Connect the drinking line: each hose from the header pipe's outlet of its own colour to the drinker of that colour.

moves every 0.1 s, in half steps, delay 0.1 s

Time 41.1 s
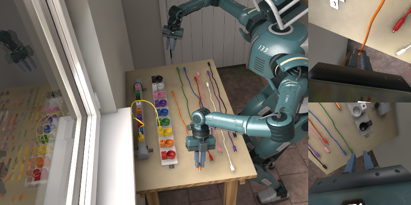C542 R495747641478597496403479515023e565701690 L518773456492590458597516516012e585704442

R500522460520494496500 L499510498493500496500
R500528446527492494500 L499514498490500495500
R498532438531492493500 L500516500489498493500
R497532434534490494500 L500514500488498493500
R498534434534490494500 L500514500487498491500
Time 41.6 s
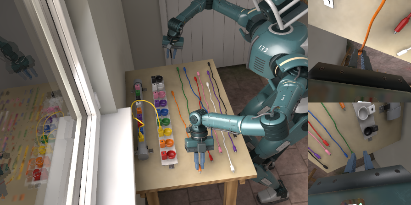C542 R494755626482597519402481503023e550698676 L518776456497586450598512515012e579704445

R498532434533490492500e434492407 L500516500487498491500
R498532434533492492500e440494401 L500516500488498493500
R498530434532492494500e447502395 L500514500489498493500
R498530434532490494500e453512389 L500514500489500493500
R497530434531490493500e464516388 L500514500488500493500
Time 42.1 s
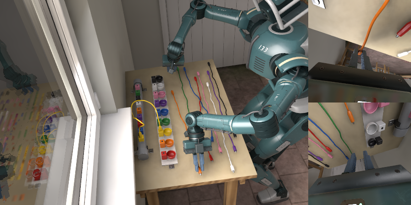C542 R494764608485587546401489490023e534698649 L518780456504580440599506516012e572706450

R497532436531490493500e472514383 L500514500487498491500
R499534442531492493500e485508381 L500514500487498491500
R499538456527492494500 L500514500489498493500
R498538473520494498500 L502514499490498495500
R498532488512496498500 L501508502493500496500
